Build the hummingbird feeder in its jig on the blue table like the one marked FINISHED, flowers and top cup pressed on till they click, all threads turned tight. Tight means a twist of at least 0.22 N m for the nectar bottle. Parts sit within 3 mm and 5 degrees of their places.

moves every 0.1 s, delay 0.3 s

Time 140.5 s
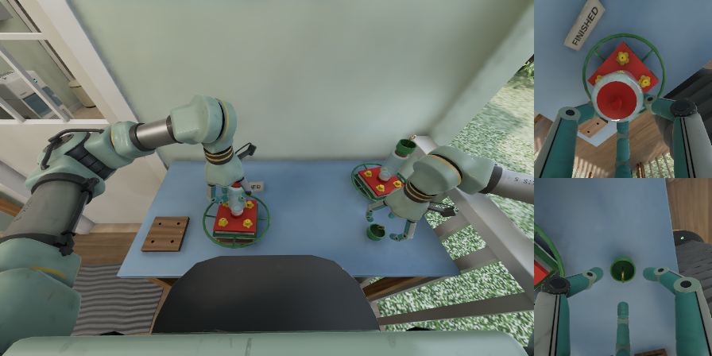C549 R592630317500600500423500437065t500460647i535520647m465520647e641556268 L476608326500600500596500473031t500531646i511479641m486491641e408566318

Lt500499500i511505504m493496502
L500502499499500500500t500504500i514501504m490495502
Lt500508501i517499504m489494502
L500501499499497500500t500508501i516498503
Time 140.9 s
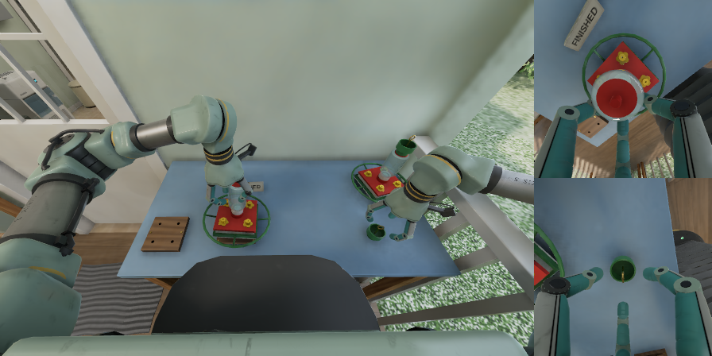C549 R592630317500600500423500437065t500460647i535520647m465520647e641556268 L476608326500600500596500473038t500530646i515480643m478487645e408566318

L500499499500481500500t500507501i514500502
L499499499500462500500i510501500
L499498499501446500500t500502500i507503500m499499500
L499499499500440499500t500499500i500501500
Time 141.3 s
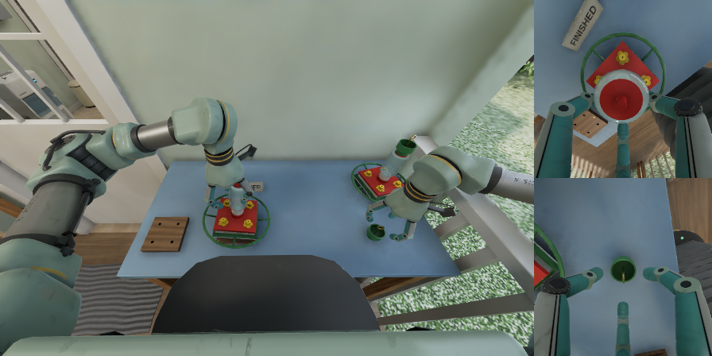C549 R592630317500600500423500437065t500460647i535520647m465520647e641556268 L476608326500600499597500477061t500539647i532478647m468481646e408566317

L499499499500439499500i497501500e496481499
L499499499500439499500
L498499499500439500500i497500500
L499499498500439500500
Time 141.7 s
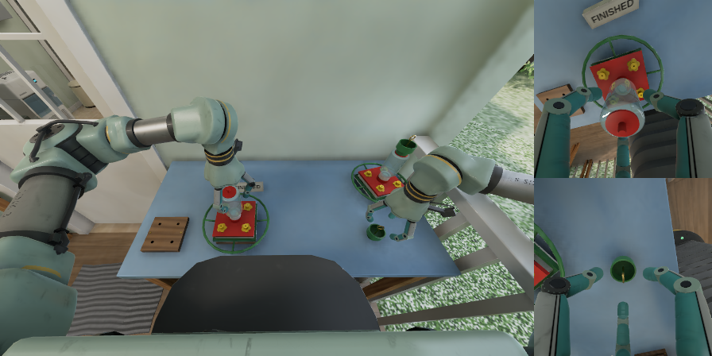C549 R592630317500600500423500437065t500460647i535520647m465520647e641556268 L476608326500600499592500539064t500540647i536480647m467481647e407559317

L499498499500439500500
L499498499500439500500e500481499
L499498499500439500500
L499499499500442500500t500495500i496503500m503502500
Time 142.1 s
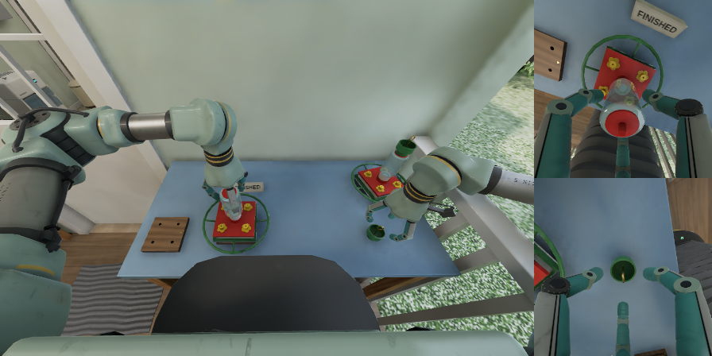C549 R592631317500600500423500437065t500460647i535520647m465520647e641557268 L476609326501600500546500589062t500540647i534480647m467481647e406552317

L499499499500458500500t500494500i495503500m504502500
L499499498500476500500t500494500m504502500
Lt500494500i498501500m504502500
Li500500499m501501500
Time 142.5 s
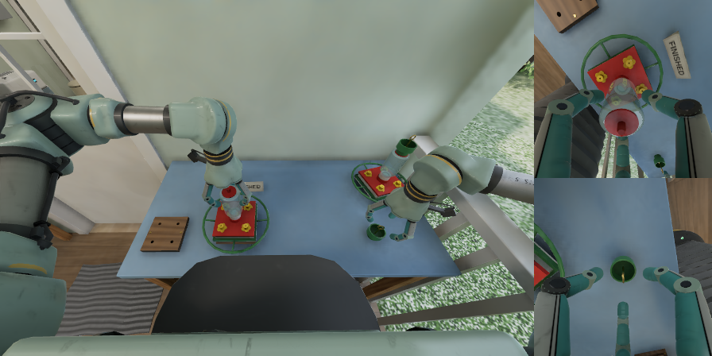C549 R592630317500600500423500437065t500460647i535520647m465520647e641556268 L476608326500600500482500598056t500536647i531482647m468482647e406545316

Lt500495498i492504498m506504498
Lt500490496i485508495m512508496
Lt500486495i480511493m517511493
Li482510493
L500498499500507500500m517509494
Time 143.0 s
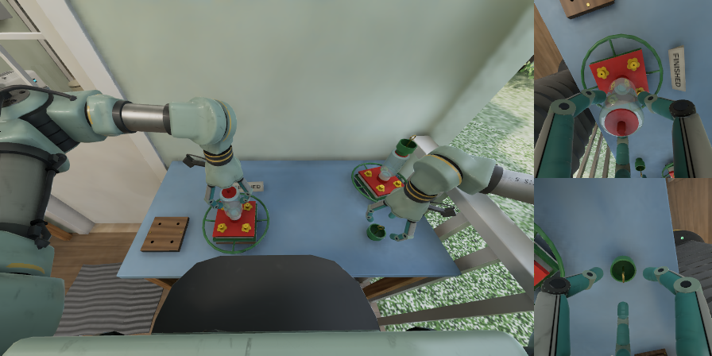C549 R592630317500600500423500437065t500460647i535520647m465520647e641556268 L476608326500600500475500597050t500532646i529484646m471483646e406544316

L500498499500518500500i483509494
L500498499500526500500
L499499499500528500500
L499499499501523500500i486513494m519505494
Li488516494m521502494
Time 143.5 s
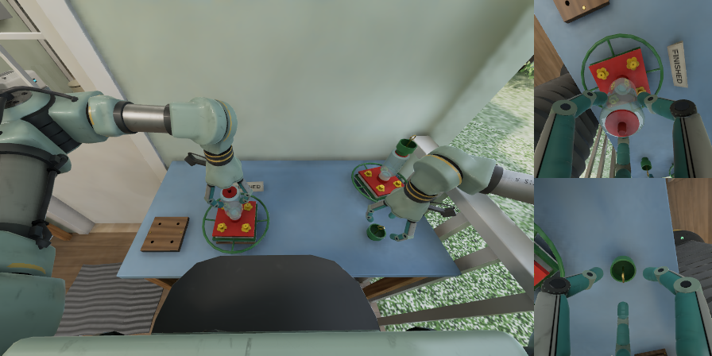C549 R592630317500600500423500437065t500460647i535520647m465520647e641556268 L476608326500600500489500599050t500532646i527481646m469486646e406545317

Li489519494m522499494
L499498498500503500500i490521494m523497494
Li491522494m523496494
hold
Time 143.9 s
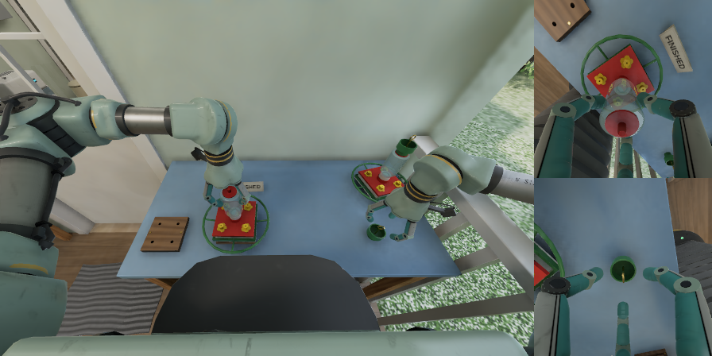C549 R592630317500600500423500437065t500460647i535520647m465520647e641556268 L476608326500600501507499600050t500531646i525478646m468489646e406547317

Lt500491497i491515496m517500496
Lt500497499i497505499m506499499
Lt500501500i501500500m499500500
Lt500502500i502499500m498498500
Lt500503500i503499500m497497500
Lt500504500i503499500m496497500
Lt500507500i507500500m497495500
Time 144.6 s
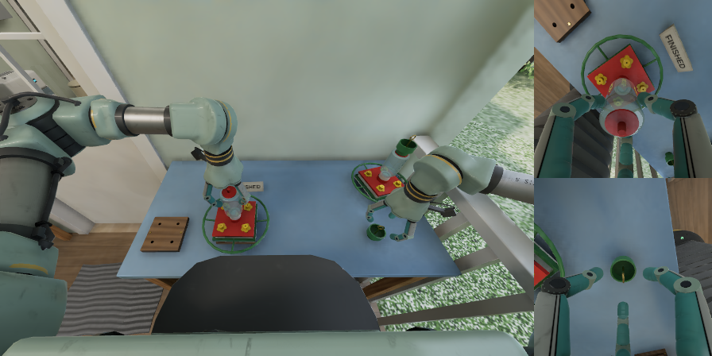C549 R592630317500600500423500437065t500460647i535520647m465520647e641556268 L476608326500600500508500600053t500533647i526476646m467490646e406547317

Li506502500m499494500
Lt500503500i505503500m500494501
Lt500501500m501496500
L499498499i501502500
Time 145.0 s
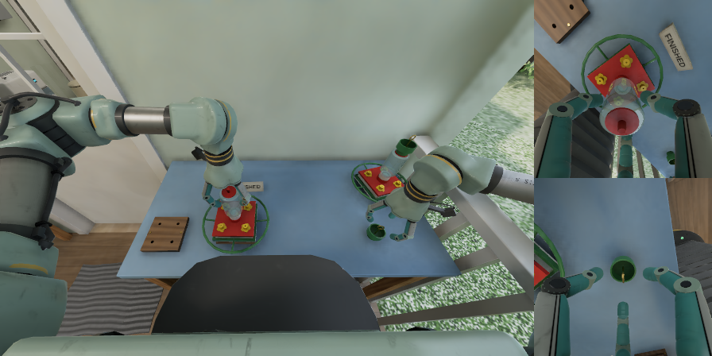C549 R592630317500600500423500437065t500460647i535520647m465520647e641556268 L476608326500600500509500600062t500539647i531476647m464485646e406547317

L499490499i501501500
L499478499
L498462499
L494449499
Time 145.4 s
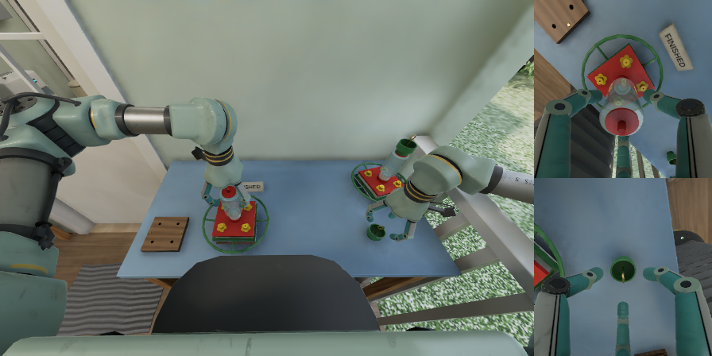C549 R592630317500600500423500437065t500460647i535520647m465520647e641556268 L476608326500600500509500600065t500541647i535479647m465480646e406547317

L483443497
L469445496
L454456494
L443469493
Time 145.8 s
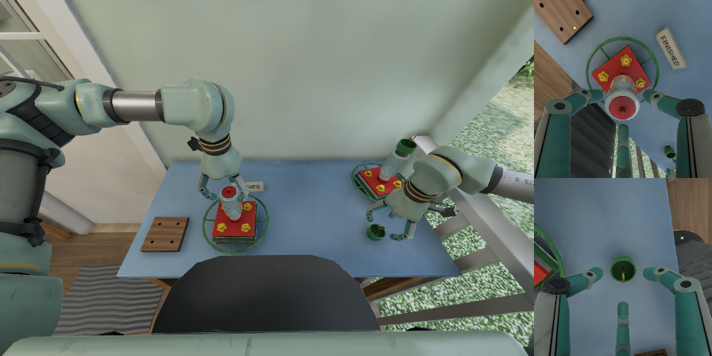C549 R592630317500600500423500437065t500460647i535520647m465520647e641556268 L475596326500600500509500600065t500541647i535479647m465480646e405536314

L436482493
R499500499 L432491493
R500506499 L432499493
R500515499 L432504492
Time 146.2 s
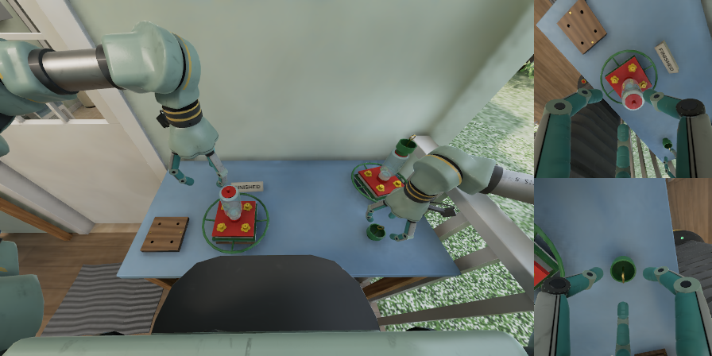C549 R592630317500600500423500437065t500460647i535520647m465520647e641556268 L460582325500600501509499600065t500541647i535479647m465480646e390529303

R500526499 L433509492
R499534499 L433512492
R499533499 L436516493
R499527498t500505500i496498500m504498500 L440517493
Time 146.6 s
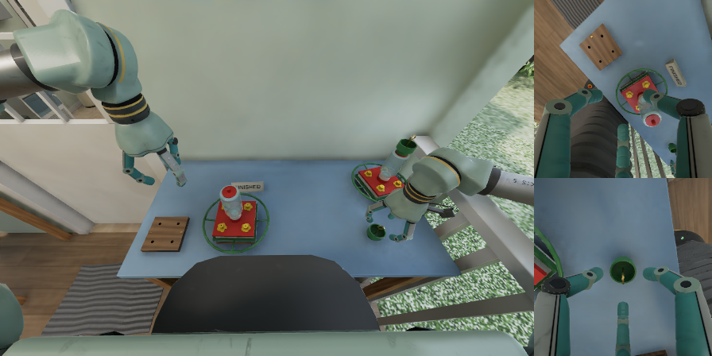C549 R592633317500600500423500437065t500460647i535520647m465520647e641558269 L438582323501600501509499600065t500541647i535479647m465480646e375535288

R500516499t500512500i490494500m510494500 L453517494500500500500
Rt500512500i490494500m511494500 L466515495
Rt500505500i496497500m504497500 L481509497
Rt500509496i488493495m512493495
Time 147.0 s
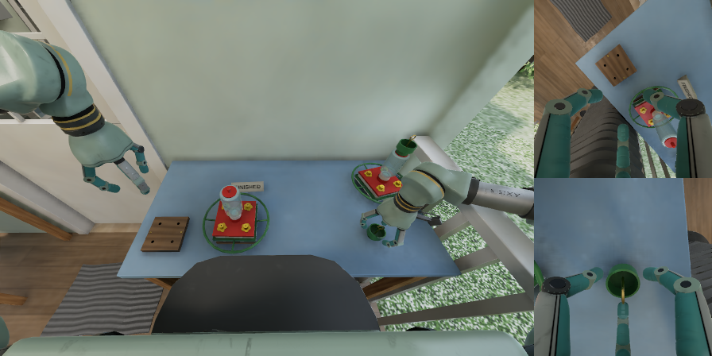C549 R592643317500600500423500437061t500462647i533520647m466520647e640562271 L418587321501600500510500600065t500541647i535479647m465480646e365543273

Rt500522490i472484485m527484485
Rt500533482i461477473m539477473
Ri461478473m539478473
Ri461478474m538478474
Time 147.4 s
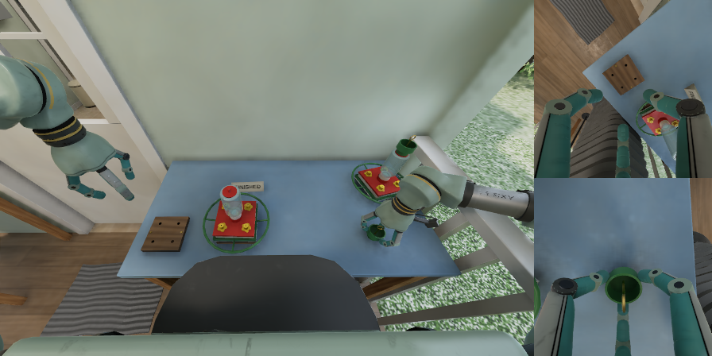C549 R592645317500600500423500437047t500470646i527516646m473516646e640562271 L411591320501600500510500600065t500541647i535479647m465480646e363545270

Rt500530484
hold
R500499498 L501499499
hold
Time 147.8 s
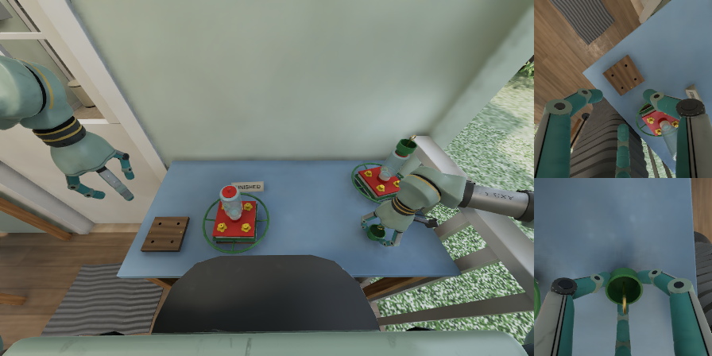C549 R592645317500600500423500437044t500472645i527516646m473516646e640562271 L411591320501600500509500600065t500541647i535479647m465480646e363545270

hold
L501499498
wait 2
L500499499
R498494499
R495485499500499500500
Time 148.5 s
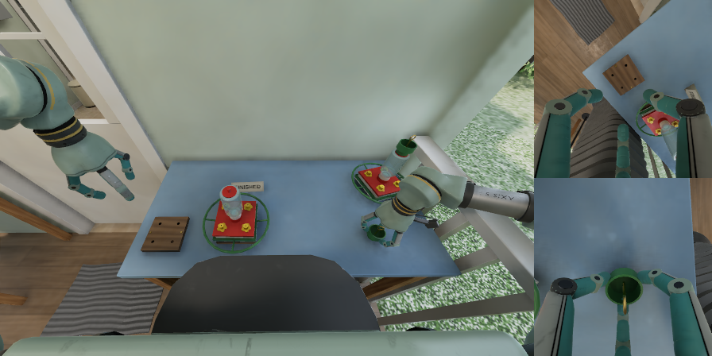C549 R592645317500600500423500437044t500472645i527516646m473516646e640562270 L411591320501600500509500600065t500541647i535479647m465480646e363545270

R485474501500498500500
R471465502500497500500
R457460503500496500500e487487531
R447458503500495500500t500530485i461478474m539479474e480486541
R443459503500495500500e474485547
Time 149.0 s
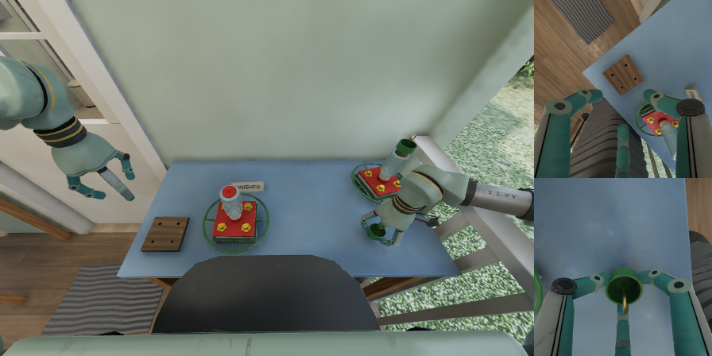C549 R590640317500600500423500436044t500472645i527516646m473515646e639560272 L411591320501600500509500600065t500541647i535479647m465480646e363545270

R441460504499495500500e469484550
R440461504500495500500e463483552
R440462504500495500500e459481551
R439463503500495501500
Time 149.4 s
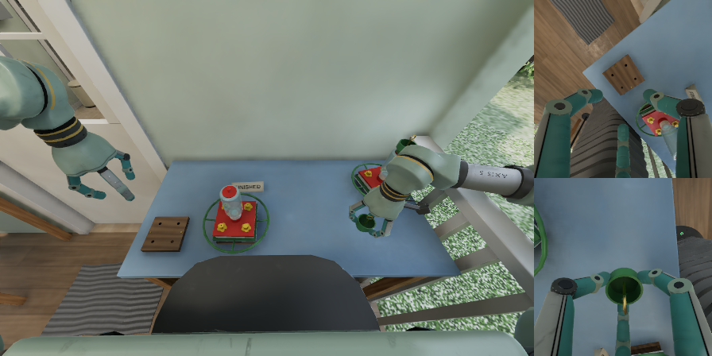C549 R573627318500600500427500432044t500472645i527516646m474516646e632555286 L411591320501600500509500600065t500541647i535479647m465480646e363545270

R439464503499495501500
R439464503499495501500
R438465504500495501500
R438466504500495500500
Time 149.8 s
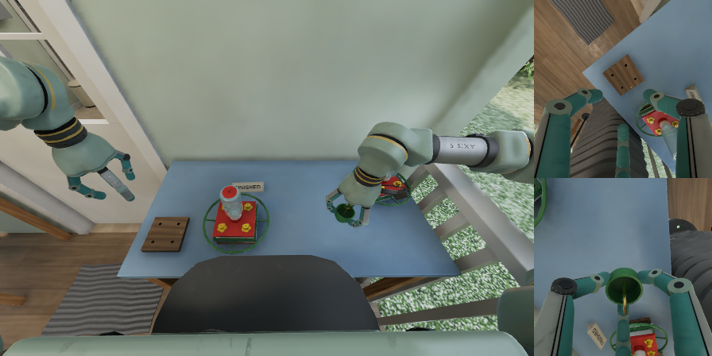C549 R553614320500600500431500428044t500472645i527516646m474516646e618549302 L411590320501600500509500600065t500541647i535479647m465480646e363545270

R438467504500495500500
R437468504500495500500
R437469503500495501500
R437470504500495501500
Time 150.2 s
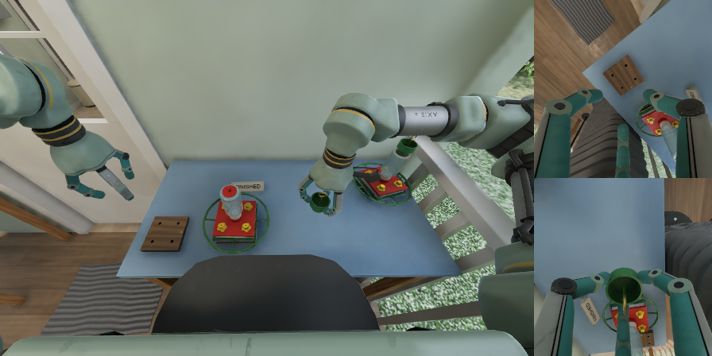C549 R533603321500600499435499424044t500472645i527516646m474516646e600542315 L411590320501600500509500600065t500541647i535479647m465480646e363545270

R437471503500495501500
R436473504500495501500
R435476504500495501500
R434481504500495501500
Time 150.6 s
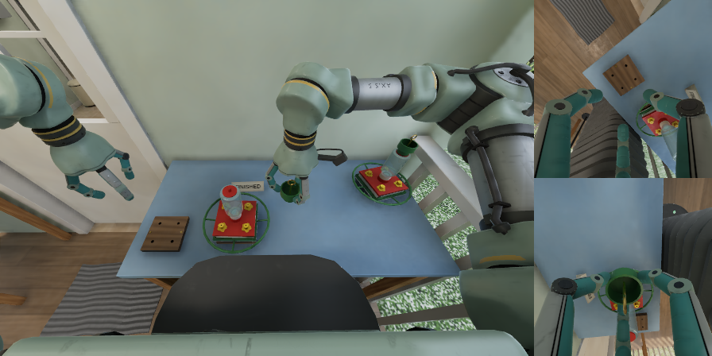C549 R512593323500600499439499420044t500472645i527516646m474516646e579535322 L411590320501600500509500600065t500541647i535479647m465480646e363545270

R435489504500495501500t500529485i460479473
R445499503
R462509502501497501500
R480513501
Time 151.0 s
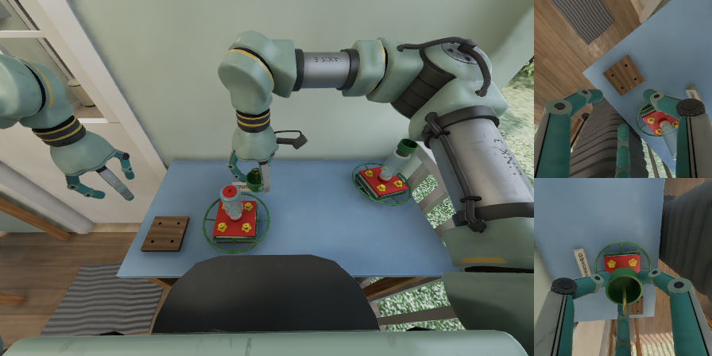C549 R490586325500600498444499417044t500472645i527516646m474516646e558530324 L411590320501600500510500600065t500541647i535479647m465480646e364545270

hold
R499504499
hold
R500499498500500500500
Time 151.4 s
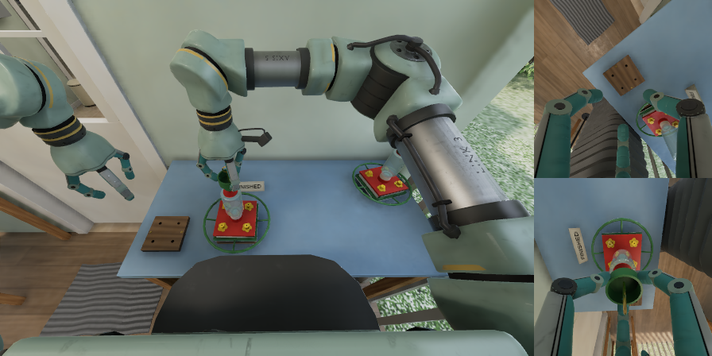C549 R477588326499600499447499415044t500472645i527516646m473516646e548532324 L412590320501600500509500600065t500541647i535479647m465480646e364545270

hold
hold
R502500499500502500500
R502502499500504500500
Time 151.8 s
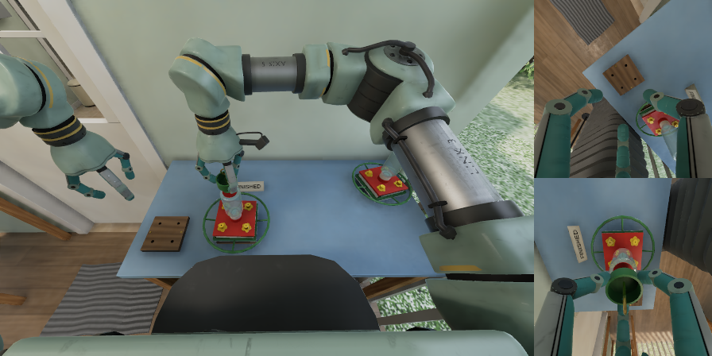C549 R476589326499600499447499415044t500472645i527516646m473516646e547532324 L412590320501600500510500600065t500541647i535479647m465480646e364545270

R502505499
R501508499
R501507499500501500500
hold
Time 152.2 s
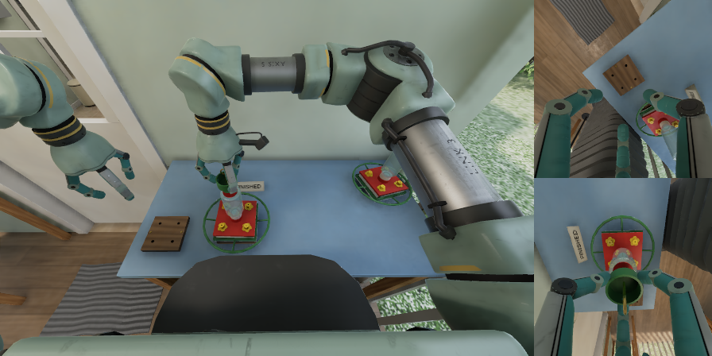C549 R477590326499600499445499417044t500472645i527516646m473516646e548533324 L412590320501600500509500600065t500541647i535479647m465480646e364545270

hold
hold
hold
hold
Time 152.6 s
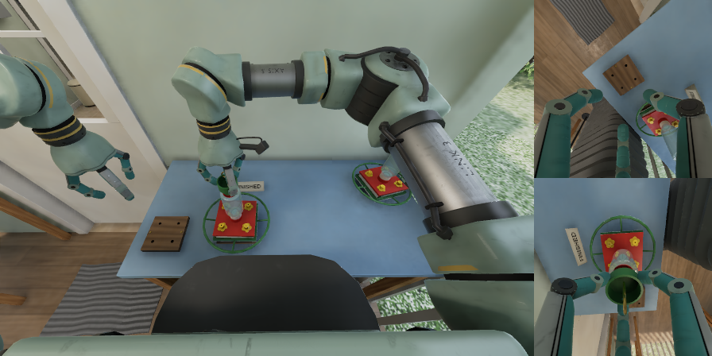C549 R477592326499600499444499417044t500472645i527516646m473516646e547534325 L412590320501600500510500600065t500541647i535479647m465480646e364545270

hold
R502499499
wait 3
R501503499
R501508499
R501512498t500529486i460479473m540479473
R501512498
R501513498
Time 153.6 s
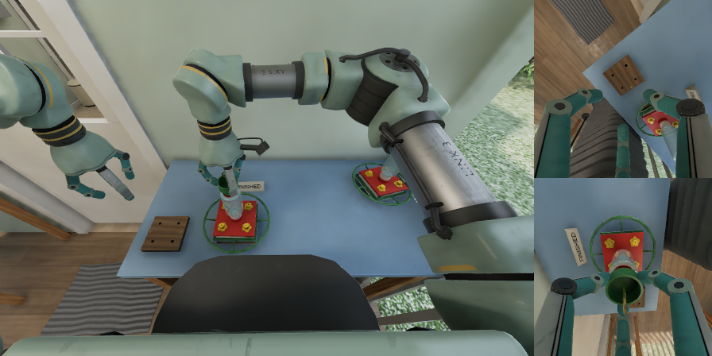C549 R477593326499600499444499417044t500472645i527516646m473516646e548535325 L412590320501600500509500600065t500541647i535479647m465480646e364545270

R501511499t500530485i462477475m538478475
R501506499
R501500499
R501497498
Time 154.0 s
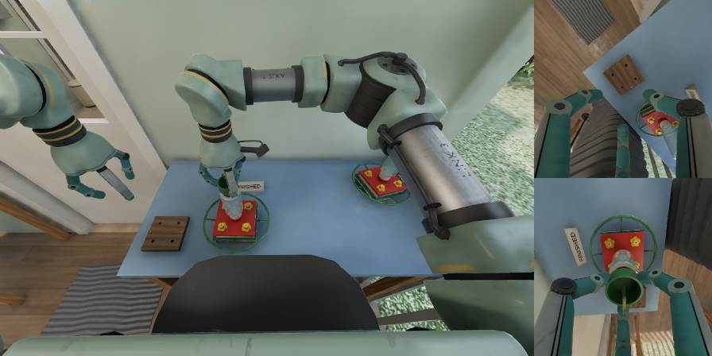C549 R476594327499600499443499418044t500472645i527516645m473516645e547535326 L411590320501600500509500600065t500541647i535479647m465480646e363545271

R501494498
R501494498
hold
hold
hold
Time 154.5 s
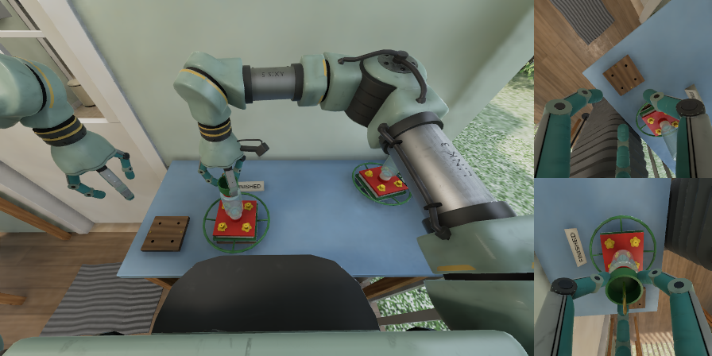C549 R477593326500600499444499417044t500472645i527515646m474516646e548534325 L412590320501600500509500600065t500541647i535479647m465480646e364545270

hold
hold
R501499499
R501501499t500524489i469483483m530482483
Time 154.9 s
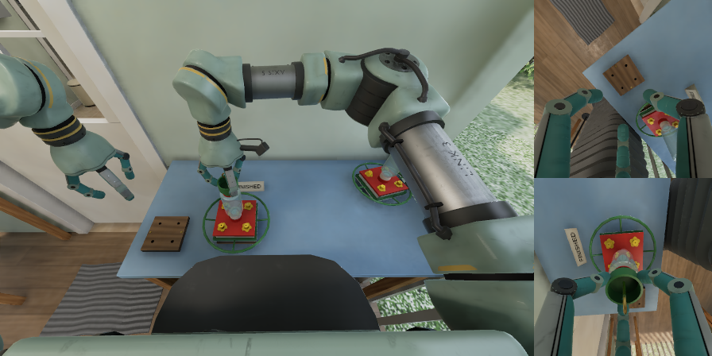C549 R477592326499600499444499417044t500472645i527515646m474516646e548534325 L412590320501600500510500600065t500541647i535479647m465480646e364545270

Rt500508497i488494496m511493496
Rt500499500i501500500m499500500
Rt500498500i502501500m499501500
Rt500497500i502501500m498502500
Rt500497500i503502500m497502500
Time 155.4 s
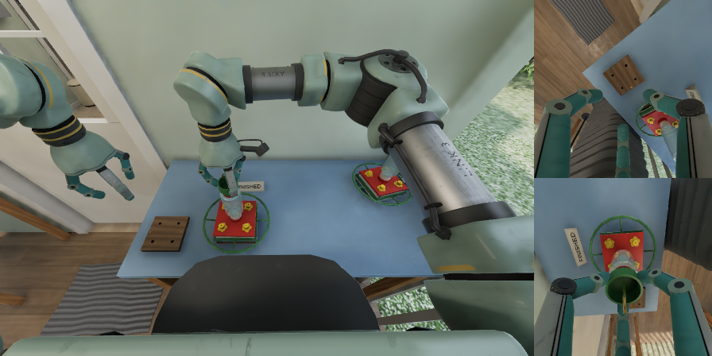C549 R477593326499600499444499417048t500470646i528516646m472516646e548535325 L412590320501600500509500600065t500541647i535479647m465480646e364545270

Rt500492500i506503500m494503500
Rt500493500i505503500
Rt500495501
Rt500498501
R502498499
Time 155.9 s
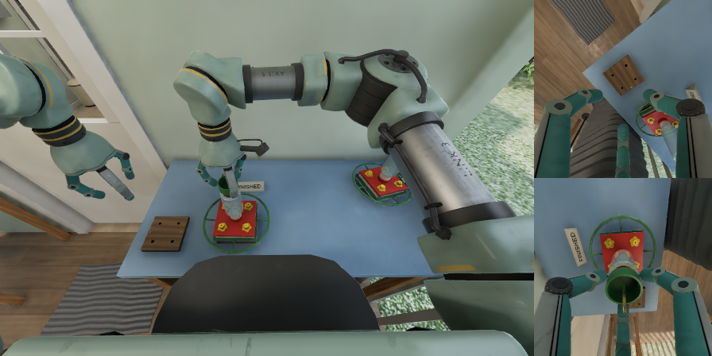C549 R477593326499600499444499417061t500462646i534519646m467519646e548535325 L412590320501600500509500600065t500541647i535479647m465480646e364545270

R502489499
R502477499
R502460498
R507448497
R523450494
